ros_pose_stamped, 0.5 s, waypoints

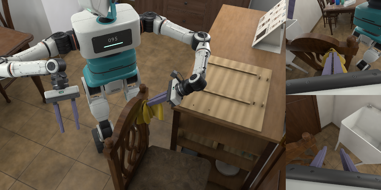R 513 -309 1036, 66 -8 -75, -13 -99 0, 52. L 458 70 967, -40 -68 -62, -86 51 -1, 4. Base. Camera 1206 -239 1880, -64 24 -73, 37 93 -3
right_pose: {position: {x: 0.5130, y: -0.3087, z: 1.0356}, orientation: {x: 0.932, y: -0.062, z: 0.356, w: 0.022}}
right_gripper: {position: 0.0516}
left_pose: {position: {x: 0.4580, y: 0.0701, z: 0.9672}, orientation: {x: 0.442, y: -0.783, z: 0.218, w: 0.380}}
left_gripper: {position: 0.0041}
base: {forward: 0.0000, left: 0.0000, turn_left: 0.000}

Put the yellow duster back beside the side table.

right_pose: {position: {x: 0.5131, y: -0.3087, z: 1.0357}, orientation: {x: 0.932, y: -0.062, z: 0.356, w: 0.022}}
left_pose: {position: {x: 0.4682, y: 0.0781, z: 0.9769}, orientation: {x: 0.441, y: -0.783, z: 0.214, w: 0.383}}
left_gripper: {position: 0.0063}
base: {forward: 0.0000, left: 0.0001, turn_left: 0.000}
